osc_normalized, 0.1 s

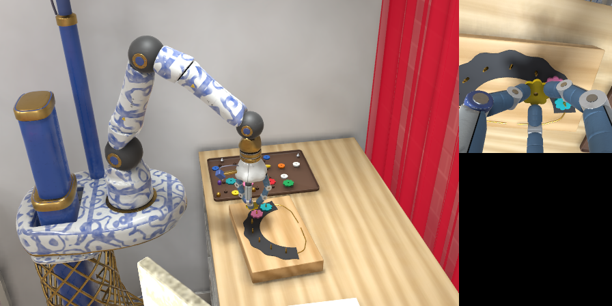R 420 -156 967, 1 0 -100, 34 94 0, 21, tips 0 -15 146, 17 10 147, -18 10 147. Base. Camera 245 -1366 1871, 8 85 -52, 99 -12 -4

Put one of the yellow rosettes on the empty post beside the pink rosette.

[-0.007, 0.002, -0.070, 0.001, -0.001, 0.042, 0.91, 0.000, 0.000, 0.000, 0.000, 0.000, 0.000, 0.000, 0.000, 0.000, 0.000, 0.000, 0.000]
